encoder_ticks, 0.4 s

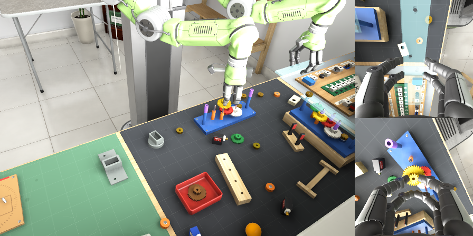R joints -33 -12 58 60 48 -129 -66, 438 38 110, 3 5 -100, -82 57 0, 13, tips 19 -15 146, 18 15 146, -18 6 142, -18 -6 142. L joints 30 -15 61 67 61 -149 30, 427 396 148, 0 -1 -100, -100 1 0, 38, tips 19 26 146, 18 -27 146, -18 -27 146, -18 27 145. Torso joints 733. Base. Camera 953 -506 688, -61 39 -69, 49 87 6
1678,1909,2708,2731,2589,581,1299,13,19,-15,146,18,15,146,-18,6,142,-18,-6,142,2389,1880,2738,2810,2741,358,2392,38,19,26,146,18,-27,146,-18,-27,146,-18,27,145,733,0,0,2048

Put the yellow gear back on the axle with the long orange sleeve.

1677,1922,2663,2728,2554,635,1271,0,19,-4,142,18,-2,139,-18,2,140,-18,-1,140,2390,1880,2739,2810,2742,357,2392,23,19,4,137,18,7,131,-18,7,132,-18,-8,129,733,0,0,2048
